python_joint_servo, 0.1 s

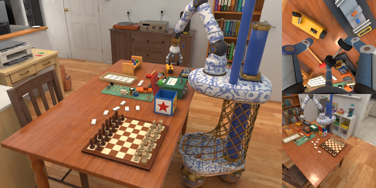R joints 36 30 -1 116 -16 24 -131, 412 -293 148, 8 -20 -98, -31 92 -22, 95, tips 0 -54 146, 49 27 147, -49 28 147. Torso joints 556. Base. Camera 59 1514 760, 30 -84 -46, -94 -34 0
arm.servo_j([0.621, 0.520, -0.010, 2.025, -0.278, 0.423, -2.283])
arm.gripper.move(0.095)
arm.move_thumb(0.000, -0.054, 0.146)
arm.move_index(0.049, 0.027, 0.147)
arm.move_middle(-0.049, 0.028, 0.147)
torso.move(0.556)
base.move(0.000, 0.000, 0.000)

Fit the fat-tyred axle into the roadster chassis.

arm.servo_j([0.764, 0.526, -0.007, 2.007, -0.243, 0.449, -2.344])
arm.gripper.move(0.080)
arm.move_index(0.031, 0.025, 0.146)
arm.move_middle(-0.030, 0.025, 0.145)
